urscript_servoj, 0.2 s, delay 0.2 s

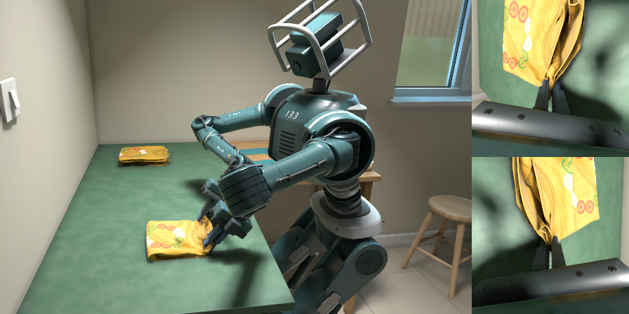R joints 73 22 -107 130 26 -92 21, 360 -23 28, 60 10 -80, 80 0 60, 6. L joints 88 36 -126 141 22 -83 33, 350 124 28, 61 -6 -79, -79 -6 -61, 8. Torso joints 316. Base. Camera 436 1079 616, -15 -93 -33, -99 15 3
servoj([1.2718, 0.3830, -1.8649, 2.2642, 0.4598, -1.6005, 0.3748]) # right
rq_move(240) # right
servoj([1.5345, 0.6366, -2.2029, 2.4649, 0.3797, -1.4417, 0.5773]) # left
rq_move(237) # left
set_torso([0.316])
set_base([0.000, 0.000, 0.0000])

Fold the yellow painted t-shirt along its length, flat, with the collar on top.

servoj([1.2649, 0.3791, -1.8699, 2.2577, 0.4582, -1.6014, 0.3737]) # right
rq_move(184) # right
servoj([1.5237, 0.6233, -2.2008, 2.4568, 0.3923, -1.4551, 0.5800]) # left
rq_move(185) # left
set_base([0.000, 0.000, -0.0001])
